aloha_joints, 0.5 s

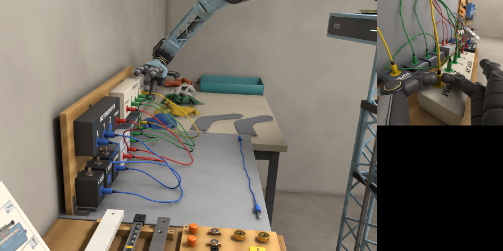R joints 42 88 -7 45 -118 -89 37, 760 -387 181, 34 83 -45, 11 44 89, 6, tips 0 -18 158, 30 94 176, 0 11 161, -30 94 177. Torso joints 838. Base. Camera 879 1143 529, -18 -94 -30, -98 18 4
[0.741, 1.540, -0.128, 0.793, -2.054, -1.560, 0.641, 0.04, 0.000, -0.018, 0.158, 0.030, 0.094, 0.176, 0.000, 0.011, 0.161, -0.030, 0.094, 0.177, 0.838, 0.000, 0.000, 0.000]

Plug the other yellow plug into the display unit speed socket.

[0.750, 1.459, -0.149, 0.938, -2.057, -1.527, 0.557, 0.17, 0.000, -0.028, 0.157, 0.030, 0.113, 0.165, 0.000, 0.024, 0.160, -0.030, 0.113, 0.167, 0.838, 0.000, 0.000, 0.000]
